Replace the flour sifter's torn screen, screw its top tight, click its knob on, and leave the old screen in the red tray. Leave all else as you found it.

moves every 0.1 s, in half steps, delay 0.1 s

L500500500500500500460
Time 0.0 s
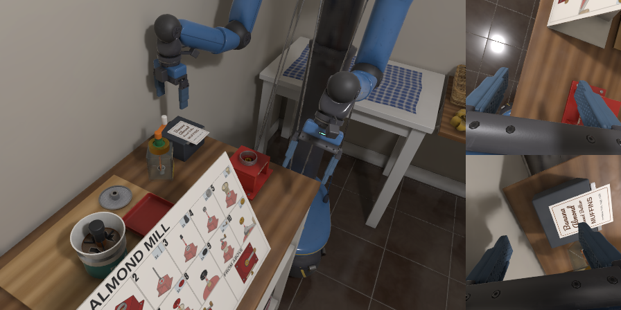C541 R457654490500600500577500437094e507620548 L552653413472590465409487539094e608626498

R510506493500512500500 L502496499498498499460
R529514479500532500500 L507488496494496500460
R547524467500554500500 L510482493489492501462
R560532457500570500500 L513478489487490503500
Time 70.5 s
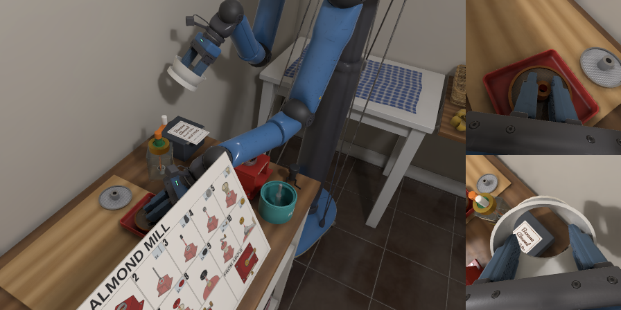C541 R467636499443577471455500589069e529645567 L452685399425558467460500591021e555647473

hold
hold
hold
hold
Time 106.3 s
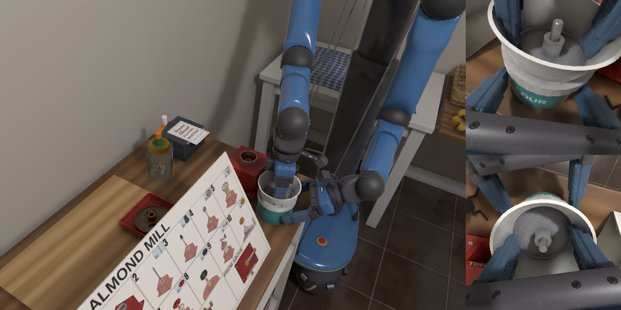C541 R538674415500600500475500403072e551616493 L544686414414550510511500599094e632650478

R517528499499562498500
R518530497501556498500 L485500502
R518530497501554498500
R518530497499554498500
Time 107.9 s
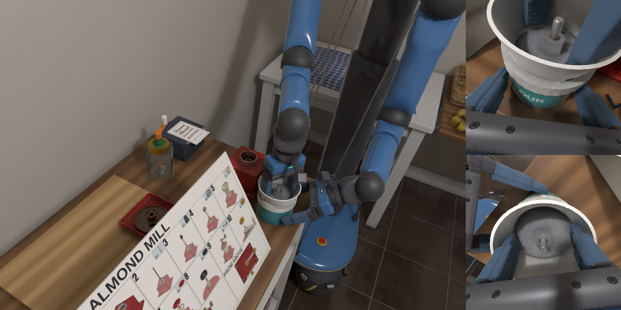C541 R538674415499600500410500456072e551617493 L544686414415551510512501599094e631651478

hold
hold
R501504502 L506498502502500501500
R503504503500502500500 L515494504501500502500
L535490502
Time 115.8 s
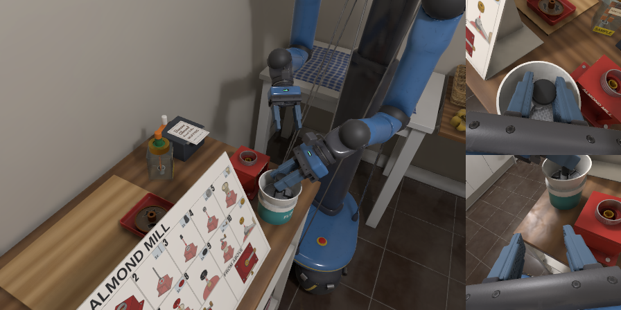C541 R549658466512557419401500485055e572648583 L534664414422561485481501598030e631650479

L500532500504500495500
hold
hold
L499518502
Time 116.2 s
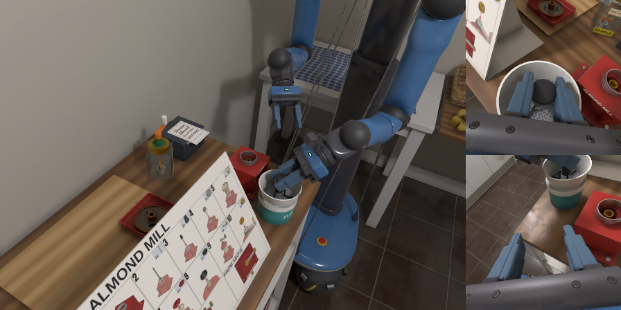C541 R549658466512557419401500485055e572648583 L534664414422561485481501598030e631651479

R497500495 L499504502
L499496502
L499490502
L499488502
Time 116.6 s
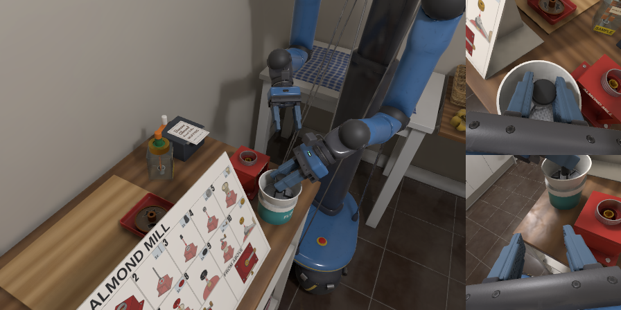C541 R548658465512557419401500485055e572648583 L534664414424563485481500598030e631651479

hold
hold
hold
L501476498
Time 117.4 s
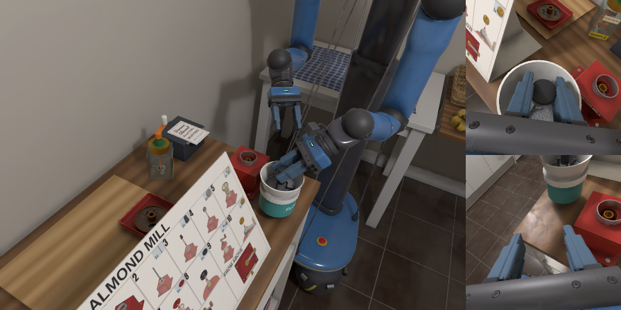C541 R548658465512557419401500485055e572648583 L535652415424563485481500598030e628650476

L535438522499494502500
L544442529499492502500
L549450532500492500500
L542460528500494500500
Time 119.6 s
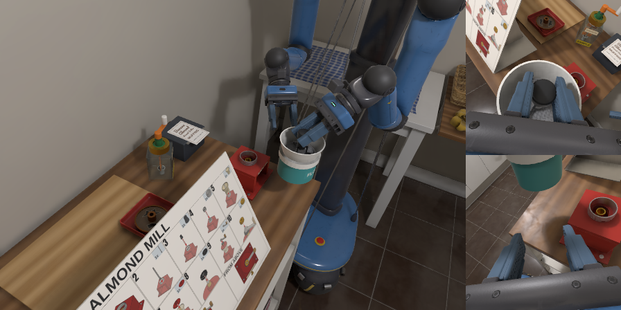C541 R545658467511557419401500487055e571648585 L544635425425563480474500597030e629651480

B503497494
B503497493
B503497492
B503497492
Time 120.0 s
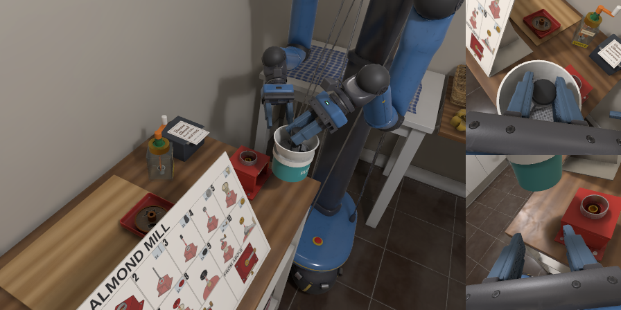C541 R541658469509557419401500489055e570648586 L540635427425563482476500597030e626651480

B503497492
B503497492
B503496492
B503496492
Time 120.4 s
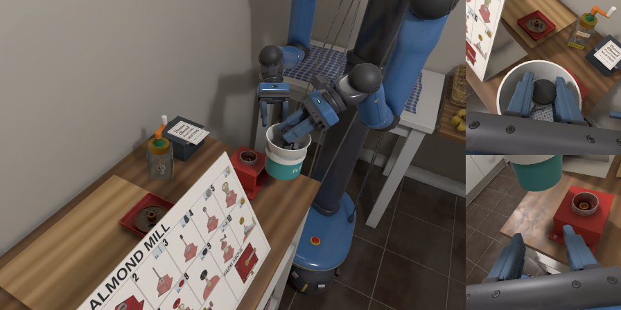C541 R538658471507557418400500492055e569648587 L536635429424563484479500598030e622651480

B504496492
B504496491
B503496491
B503497491
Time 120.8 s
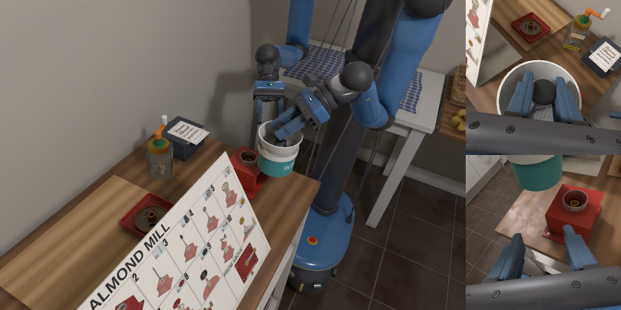C541 R534658473505557418400500495055e569648589 L530635432424563486481500598030e619651480

B503497492
B503496492
B503496492
B504497492
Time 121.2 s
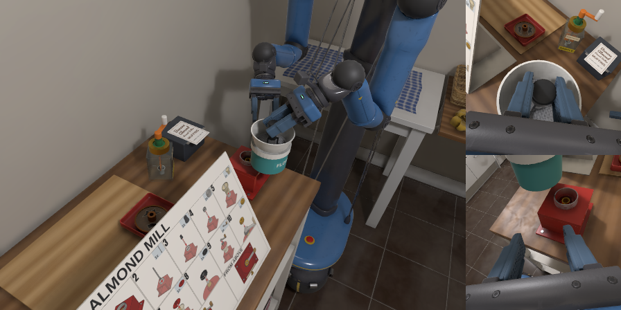C541 R530658476502557418400500497055e568648590 L526635434423563488484500599030e615651481

B503497492
B503497492
B503497493
B503497494
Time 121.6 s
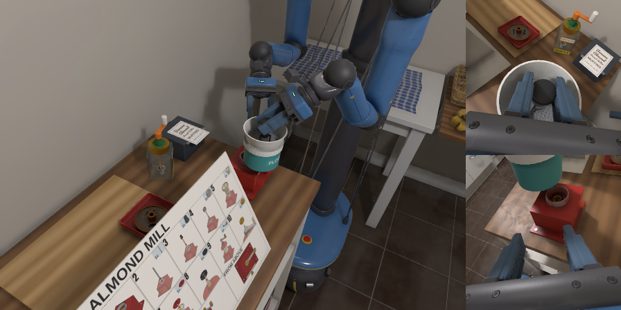C541 R527658478500557418400500500055e567648591 L521635436423563490486500599030e612651481

B502497494
B502497494
B502498495
B502498496
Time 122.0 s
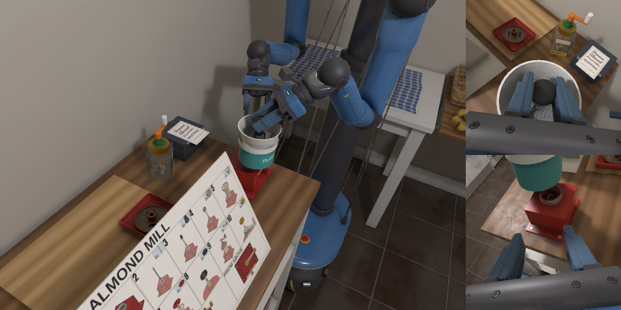C541 R524658480499557418400500502055e567648592 L518635438423563491488500599030e609651481

B501498496
B501499496
B501499497
hold
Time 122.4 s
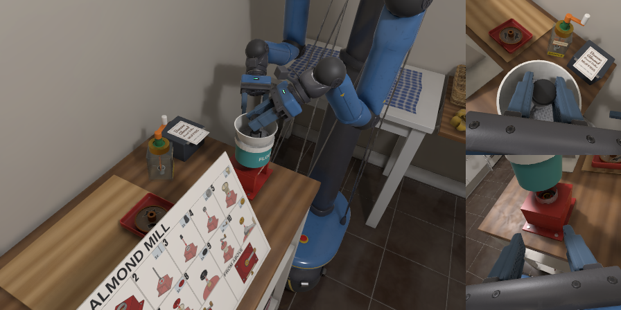C541 R523658481498557418400500503055e566648593 L516635440423563492489500599030e608651481

B501499499
hold
hold
B500500499
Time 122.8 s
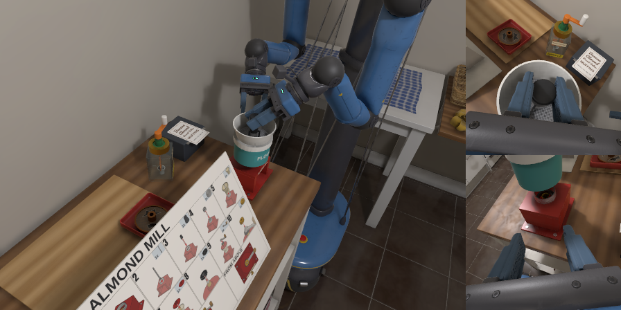C541 R522658481498557418400500503055e566648593 L515635440423563492490500599030e608651481

hold
B501499498
B501499498
B501499497
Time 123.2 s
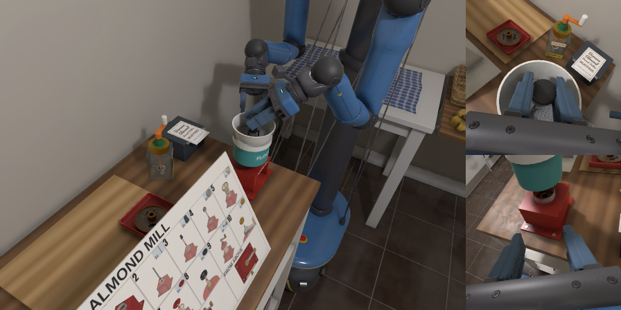C541 R521658482497557418400500504055e566648593 L514635441423563493490500600030e607651481

B501498496
B502498495
B502498495
B502498495
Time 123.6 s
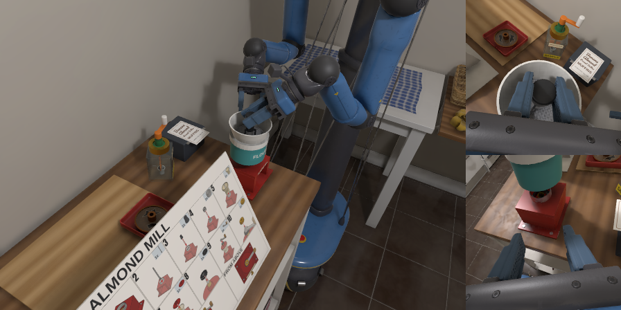C541 R519658483496557418400500505055e566648594 L512635442423563494492500600030e605651481

B502497495
B503497494
B503497493
B503497493
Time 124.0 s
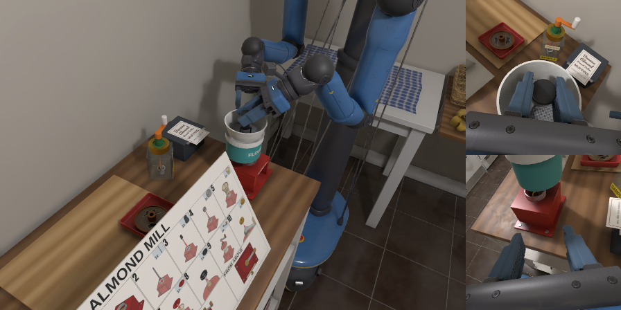C541 R517658485495557418400500507055e565648595 L508635444423563495494500600030e602651482

B503497492
B503497492
B503496492
B503496492
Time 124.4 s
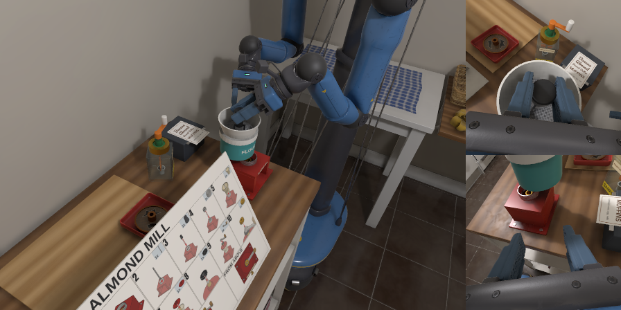C541 R514658488493557418400500509055e565648597 L504635447423563497496500600030e599651482

B503496492
B503497491
B504496491
B504496491
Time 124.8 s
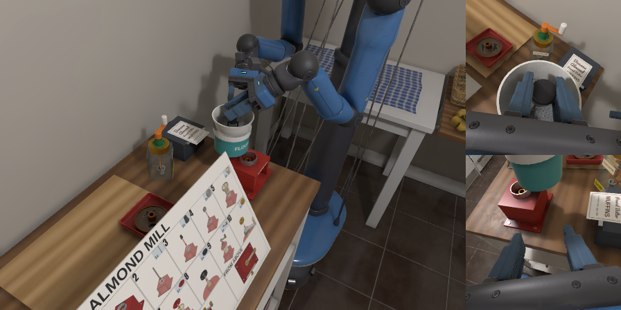C541 R510658491490557419401500512055e564648598 L500635450422563499499500600030e595651483

B503496492
B503497492
B503497492
B503496491
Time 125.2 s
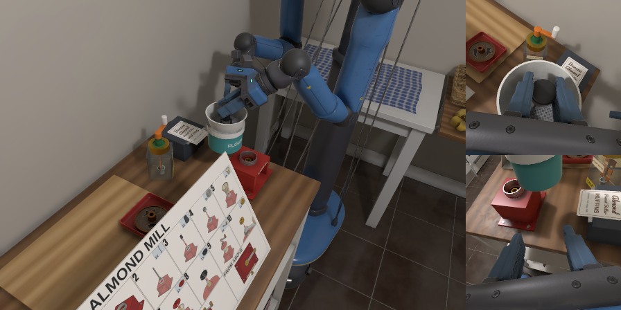C541 R507658494488557419401500514055e564648600 L495635454423563501501500600030e592651484

B503496492
B503497492
B503497493
B503497493
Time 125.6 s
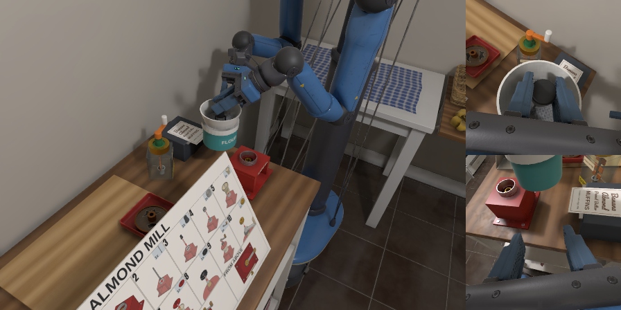C541 R504658497486557419401500517055e563648601 L491635457423563503504500600030e589651485

B503497494
B503497494
B502498494
B502498494
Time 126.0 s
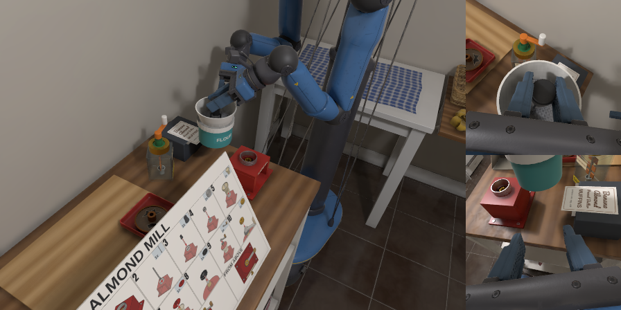C541 R501658499485557420402500519055e563648602 L488635459423563505506500600030e586651485

B502498495
B501498496
B501499497
B501499498
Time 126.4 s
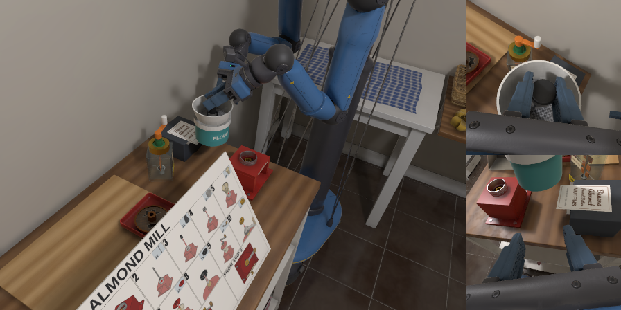C541 R500658501484557420402500520055e563648603 L486635461423563506507500600030e584651486

B501499498
hold
hold
B500500499
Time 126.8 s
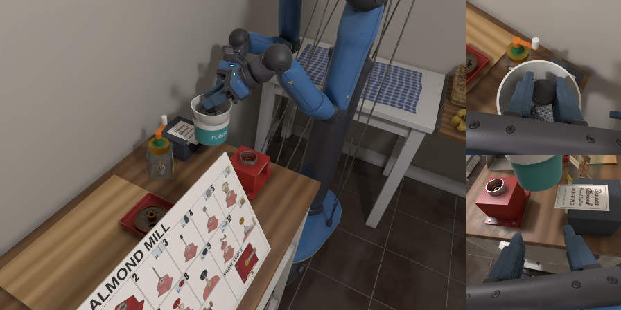C541 R499658501483557420402500521055e563648603 L485635462423563506507500600030e584651486

B501499498
B501499498
B501498497
B502498495
B503497494
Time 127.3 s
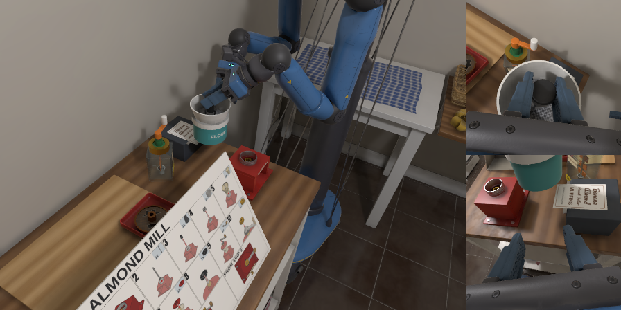C541 R499658502483557420402500521055e563648604 L484635463423563507508500600030e582651487

B503497494
B503497493
B503497492
B503497492
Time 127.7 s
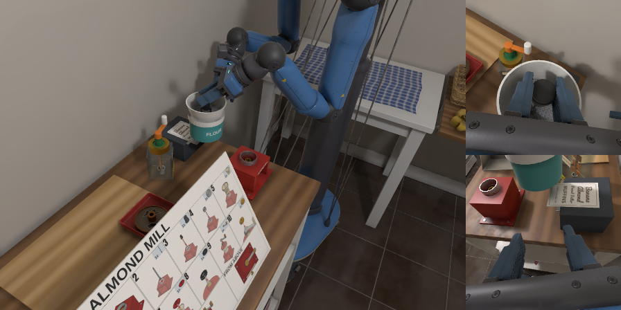C541 R496658505481557420403500524055e562648605 L481635466423563508510500599030e579651487

B503496492
B503496492
B503497492
B503497493
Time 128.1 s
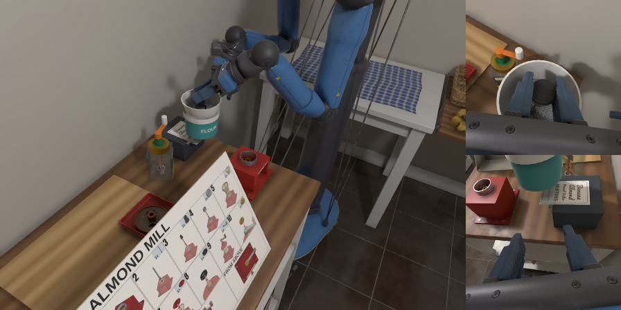C541 R493658508479557421403500526055e562648607 L477635470423563510513500599030e576651489

B502497494
B502498495
B502499496
B501499497
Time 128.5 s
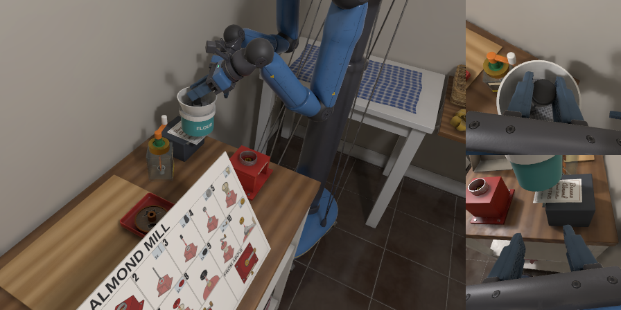C541 R491658511477557421404500528055e562648608 L474635472423563512515500599030e574651489

hold
hold
hold
L513492470500496500500
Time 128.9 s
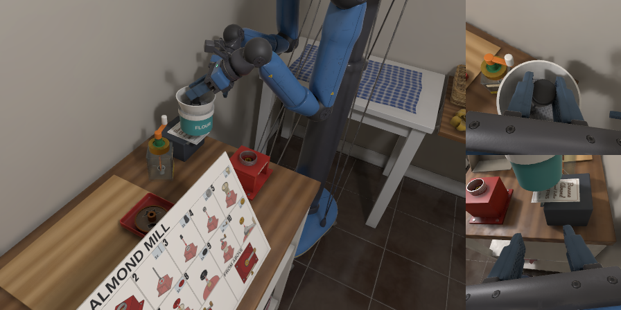C541 R491658511477557421404500528055e562648608 L474635473423563512515500599030e574651489

L521486439500494500500
L521482417500490500500
L517482403499486502500
L505484395498484501500
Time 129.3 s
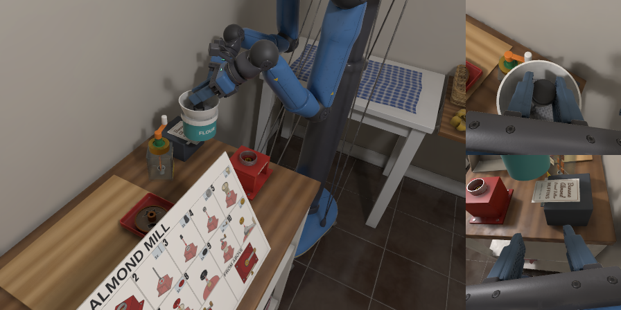C541 R491658511477557421404500528055e562648608 L478632458423563507509499600030e569650486

L490486395498480499500
L473488397500478500500
L461494402500476500500
L452500405500476500500
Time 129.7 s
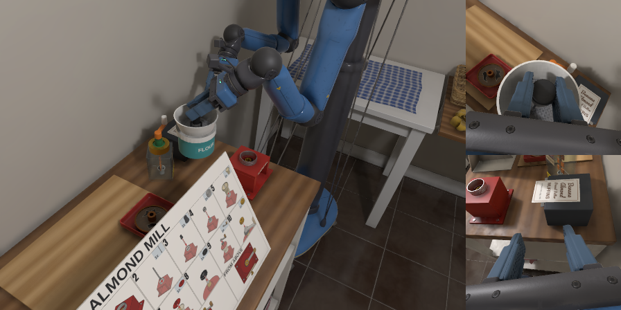C541 R491658511477557421404500528055e562648608 L474629435422563496494500600030e560648476

L446504410500478500500
L445510414498480499500
L442516417498480499500
L440522425500482500500
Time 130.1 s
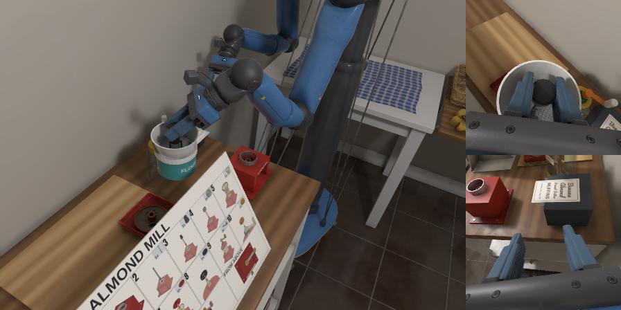C541 R491658511477557421404500528055e562648608 L462632415424563483478500598030e550644467

L439528429499486502500
L437530430499488502500
L437530430500486500500
L436530432500486500500
